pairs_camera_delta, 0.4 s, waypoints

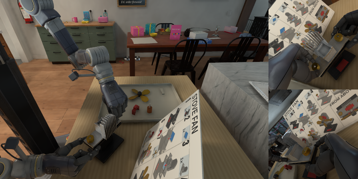R -149 186 467, 57 -30 77, 82 32 -48, 29, tips 14 18 124, 14 78 125, 6 45 63, -10 43 56, -22 41 51. L -80 106 530, 1 83 56, -57 -45 69, 9, tips 15 -29 124, 15 -65 126, 6 -43 72, -10 -40 63, -21 -39 58. Base. Camera 497, -1 -83 -56

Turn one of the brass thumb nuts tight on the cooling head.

R: position x=-1 y=+0 z=-1 rotation rx=+0.0 ry=+0.1 rz=+0.0 grip=-15 thumb thumb_x=+3 thumb_y=+34 thumb_z=-10 index index_x=+5 index_y=-35 index_z=-10 middle middle_x=+0 middle_y=+0 middle_z=+0 ring ring_x=+0 ring_y=+0 ring_z=+0 little little_x=+1 little_y=-1 little_z=+0 | L: position x=-1 y=+1 z=+0 rotation rx=+0.2 ry=-36.9 rz=-24.6 grip=+3 thumb thumb_x=+0 thumb_y=+2 thumb_z=+0 index index_x=+0 index_y=-3 index_z=+0 middle middle_x=+0 middle_y=+0 middle_z=+1 ring ring_x=-1 ring_y=+0 ring_z=+1 little little_x=+0 little_y=+0 little_z=+1
